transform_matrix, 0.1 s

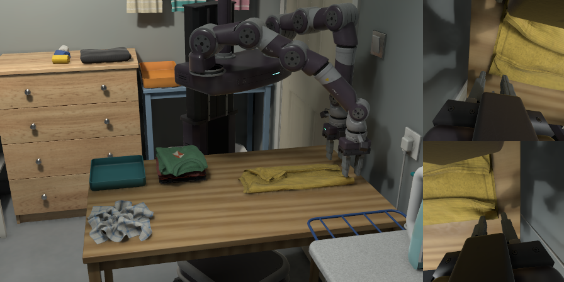R 520 61 48, -1 -1 -100, 49 87 -1, 34. L 401 135 48, -1 0 -100, -49 -87 0, 35. Base. Camera 1351 -1292 792, -70 61 -38, 66 75 -1
right matrix: -0.871 0.490 -0.009 0.520 0.491 0.871 -0.011 0.061 0.002 -0.014 -1.000 0.048; gripper: 0.034
left matrix: 0.874 -0.486 -0.009 0.401 -0.486 -0.874 0.001 0.135 -0.008 0.004 -1.000 0.048; gripper: 0.035
base: 0.000 0.000 0.000

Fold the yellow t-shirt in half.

right matrix: -0.871 0.491 -0.005 0.523 0.491 0.871 -0.009 0.065 0.000 -0.010 -1.000 0.025
left matrix: 0.874 -0.486 -0.006 0.402 -0.486 -0.874 0.001 0.137 -0.006 0.002 -1.000 0.027
